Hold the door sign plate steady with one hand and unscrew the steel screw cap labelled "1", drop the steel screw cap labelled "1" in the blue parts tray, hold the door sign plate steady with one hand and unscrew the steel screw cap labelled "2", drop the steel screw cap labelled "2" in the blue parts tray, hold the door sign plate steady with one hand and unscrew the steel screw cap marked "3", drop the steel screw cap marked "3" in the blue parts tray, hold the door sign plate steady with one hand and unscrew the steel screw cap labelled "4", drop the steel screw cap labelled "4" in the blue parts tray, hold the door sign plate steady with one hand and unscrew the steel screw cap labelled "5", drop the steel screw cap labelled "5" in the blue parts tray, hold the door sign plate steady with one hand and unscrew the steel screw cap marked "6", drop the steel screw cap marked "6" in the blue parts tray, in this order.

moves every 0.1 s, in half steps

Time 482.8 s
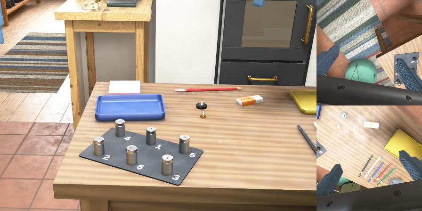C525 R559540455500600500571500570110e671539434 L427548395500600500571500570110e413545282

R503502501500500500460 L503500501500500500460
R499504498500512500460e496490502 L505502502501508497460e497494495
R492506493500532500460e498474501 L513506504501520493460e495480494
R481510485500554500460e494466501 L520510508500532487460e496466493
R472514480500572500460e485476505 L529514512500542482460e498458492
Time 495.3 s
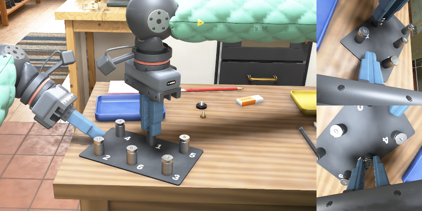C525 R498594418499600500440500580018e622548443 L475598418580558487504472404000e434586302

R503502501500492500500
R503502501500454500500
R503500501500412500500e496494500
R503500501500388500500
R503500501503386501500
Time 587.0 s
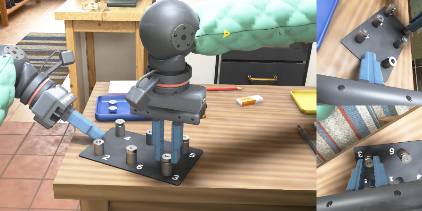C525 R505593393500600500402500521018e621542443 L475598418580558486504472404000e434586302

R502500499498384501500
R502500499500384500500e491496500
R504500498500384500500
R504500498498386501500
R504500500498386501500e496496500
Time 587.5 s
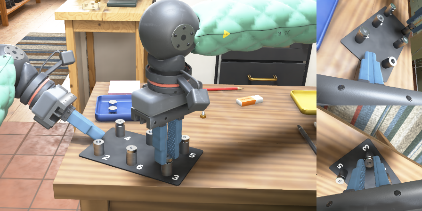C525 R505593393500600500433500425018e621543443 L475598418580558486504472404000e434586302

R504500500498386501500 Le499498498
R504500500498386501500
R504500500500384500500
R504502500500384500500
R503500501499384498500
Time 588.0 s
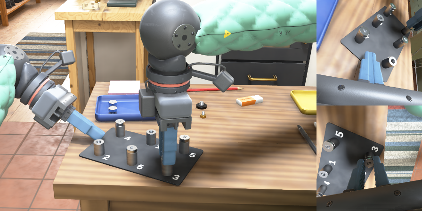C525 R505593393500600500530500405018e621542443 L475598418580558487504472404000e434585302

R503500501499386498500
R503500501498384501500e496498500
R503500501498382501500
R503500501500386500500
R503500501500386500500e491492500
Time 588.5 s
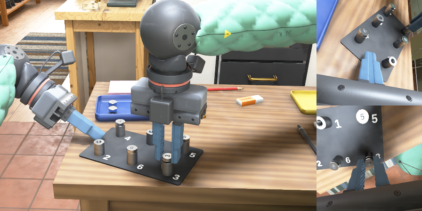C525 R506593393500600500598500478018e621543443 L475598418580558486504472404000e434585302

R503500501500384500500
R501500502500384500500
R501500502500386500500e493498499
R501500502500384500500
R500500500500384500500
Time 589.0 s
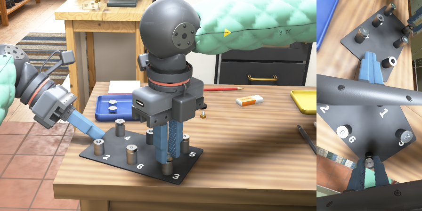C525 R506593393500600500576500565018e621542443 L475598418580558487504472404000e434584302

R502502499498384501500e494498501
R500500500498384501500
R503500501500408500514
R500500500501454502512
hold
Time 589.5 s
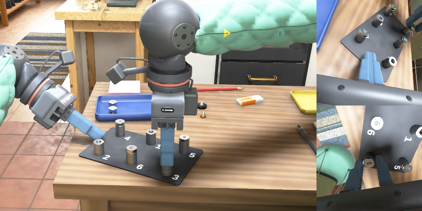C525 R505593393500600500502500600030e621543443 L475598418580558487504472404000e434586302

R503500501500498500500
R504502500500524500500
R503502501500570500500e496494500
R502502499500602500500
R502502499500614500500
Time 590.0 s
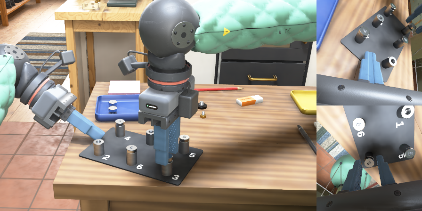C525 R505593393500600500552500585030e621542443 L475598418580558487504472404000e434584302

R504506498500616500500e496500500 Le497504499
R503500501500614500500
R503500501500614500500
R503500501500614500500e493500499
R503502501500616500500
